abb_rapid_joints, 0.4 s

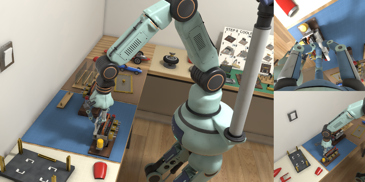R joints -8 22 110 -4 37 88, 453 62 129, 6 -2 -100, 23 -97 3, 7, tips 0 -10 145, 15 8 148, -7 2 143. Torso joints 270. Base. Camera 589 962 851, -25 -81 -52, -97 21 14
MoveAbsJ [-8.4,21.7,110.1,-4.3,37.1,88.4], vmax, fine, tool0;
g_MoveTo 6.6;
Set_thumb [0.0,-9.8,144.7];
Set_index [15.1,8.4,147.8];
Set_middle [-6.8,1.6,143.1];
Set_torso [270.3];
Set_base [0.0,0.0,0.0];

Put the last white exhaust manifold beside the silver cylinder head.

MoveAbsJ [-9.2,21.5,112.6,-7.0,33.0,92.9], vmax, fine, tool0;
g_MoveTo 0.0;
Set_thumb [0.0,-3.7,141.6];
Set_index [-0.4,-4.1,138.5];
Set_middle [1.0,3.2,140.0];
Set_base [-0.2,0.0,0.0];
